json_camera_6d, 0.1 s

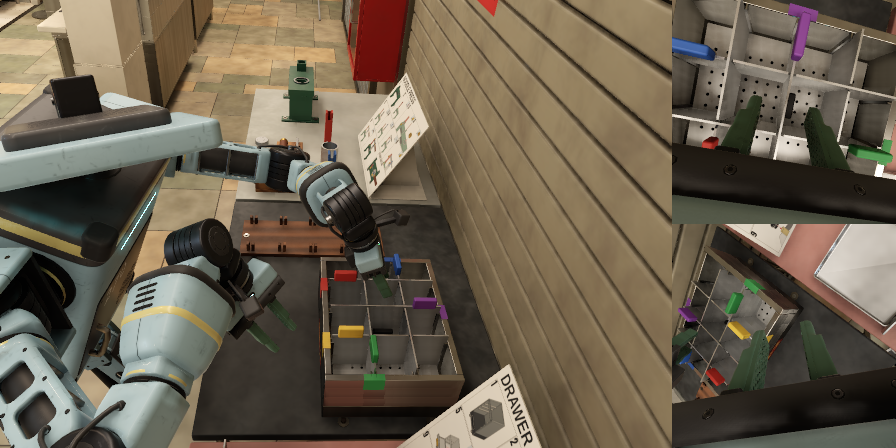R -90 176 824, 47 69 55, -60 71 -37, 33. L 100 121 1061, 38 72 58, 5 61 -79, 44. Base. Camera 938, 7 -79 -61
{"right": {"position": [-0.090, 0.176, 0.824], "rotation": [0.643, 0.157, -0.749, -0.601, 0.710, -0.367], "gripper": 0.033}, "left": {"position": [0.100, 0.121, 1.061], "rotation": [0.926, -0.325, -0.194, 0.048, 0.608, -0.792], "gripper": 0.044}, "base": [0.000, 0.000, 0.000]}

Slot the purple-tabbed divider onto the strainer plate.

{"right": {"position": [-0.090, 0.176, 0.824], "rotation": [0.643, 0.157, -0.750, -0.601, 0.710, -0.367], "gripper": 0.033}, "left": {"position": [0.071, 0.084, 1.057], "rotation": [0.926, -0.325, -0.192, 0.049, 0.609, -0.792], "gripper": 0.044}, "base": [0.000, 0.000, 0.000]}
